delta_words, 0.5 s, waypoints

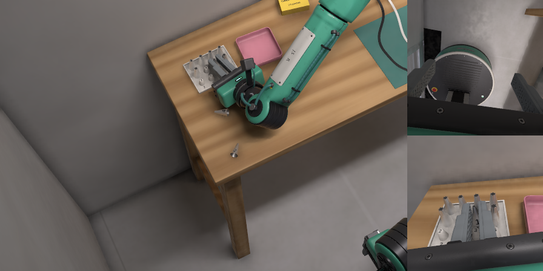R -102 1372 840, -54 27 80, 83 -1 56, 10. L 213 1257 291, 0 100 0, -43 0 90, 110. Camera 2186, -9 90 43, 100 10 0

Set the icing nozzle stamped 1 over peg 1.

R up 3 near 1 tipnear 1 open 15 L right 0 tipaway 0
